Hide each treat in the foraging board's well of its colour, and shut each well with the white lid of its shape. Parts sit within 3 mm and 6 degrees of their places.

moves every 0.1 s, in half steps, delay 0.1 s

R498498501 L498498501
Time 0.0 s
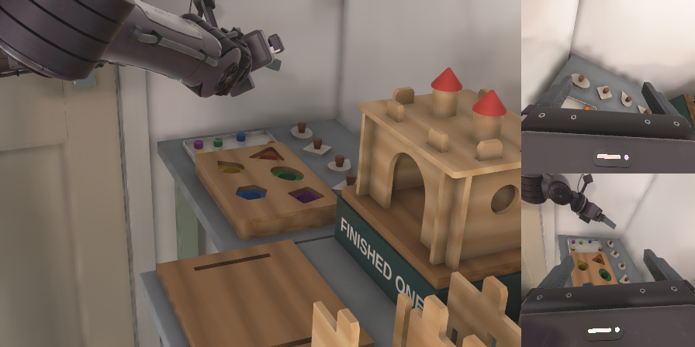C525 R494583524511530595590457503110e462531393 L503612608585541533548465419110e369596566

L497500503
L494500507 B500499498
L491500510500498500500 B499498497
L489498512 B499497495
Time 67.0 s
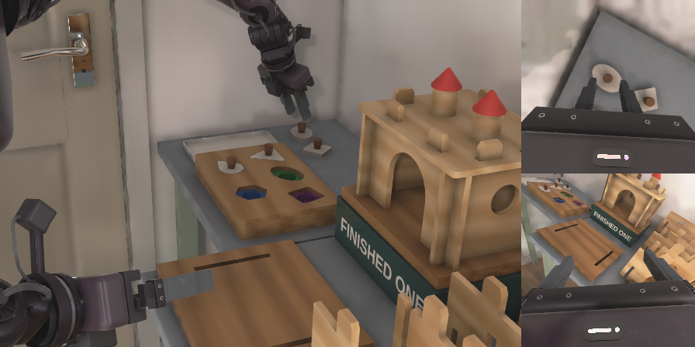C525 R478610417562530573577457452110e378559325 L523644627531590529568499427036e441544579

L504516507502502500500
L504526507
L505528505500500500495
L501524502
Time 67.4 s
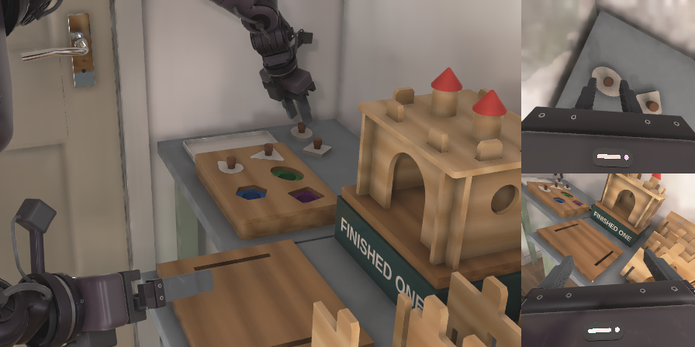C525 R478611417562530573577457452110e378559325 L524649629531590529568500426036e447545576

L498516500
L497506497
L497500497500500500495
hold
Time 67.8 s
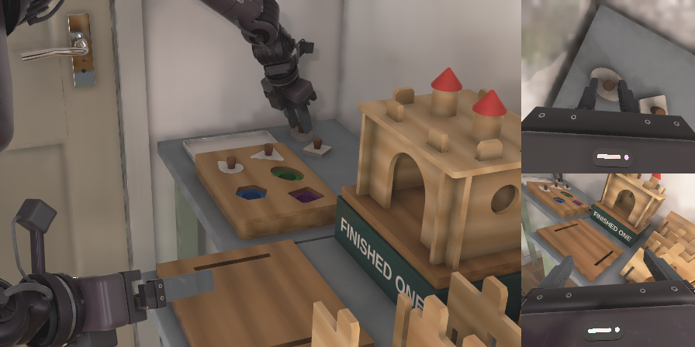C525 R478610417562530573577457452110e378559325 L524652629531591529568500427026e449546575

L498496500500500500495
hold
L496496499500500498495
hold
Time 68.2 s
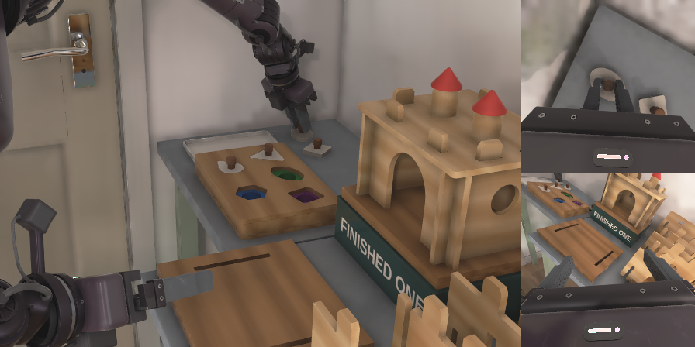C525 R478611417562530573577457452110e378559325 L525652629531591529568500427017e449546575

L496496499500500500495
hold
hold
hold
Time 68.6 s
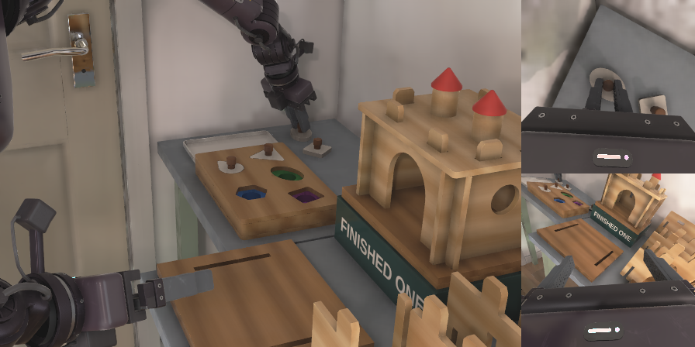C525 R478611417562530573577457452110e378559325 L524652629531591529568500427016e449546575

hold
L497482497
L495468495e477496511
L495460480500494500500e461504517
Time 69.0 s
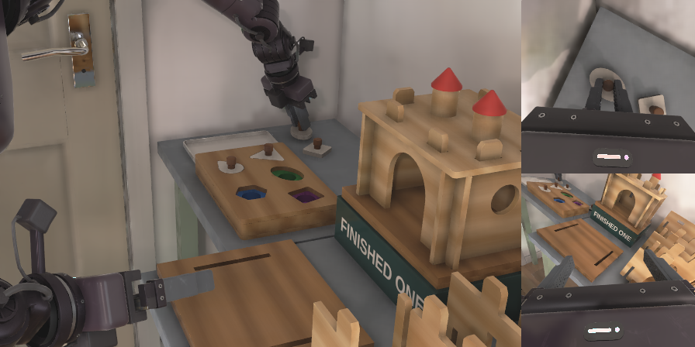C525 R478611417562530573577457452110e378559325 L524649629531590529568500427016e446545577

L491458469500490500500e450518521
L490460456500488500500e441550523
L487468435500484500500e442582517
L483474418500480500500e455572507
